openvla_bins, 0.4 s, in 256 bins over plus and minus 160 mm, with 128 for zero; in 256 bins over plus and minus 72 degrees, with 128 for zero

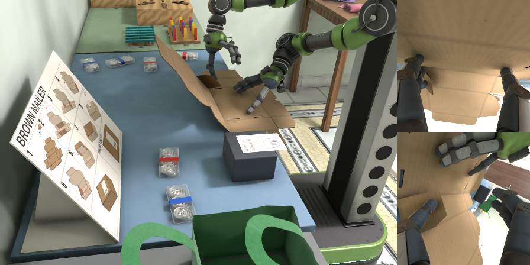R 89 -219 1306, 26 91 -34, 59 -42 -69, 95, tips 0 -56 145, 12 56 146, -12 56 146. L 155 -115 1294, -75 60 28, 17 58 -80, 126, tips 0 75 145, 12 -74 147, -12 -74 147. Base. Camera 1416, 2 -84 -54

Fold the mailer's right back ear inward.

121 142 123 128 128 128 189 128 128 128 128 128 128 128 128 128 128 128 128 128 128 128 237 128 128 128 128 128 128 128 128 128 128 128 128
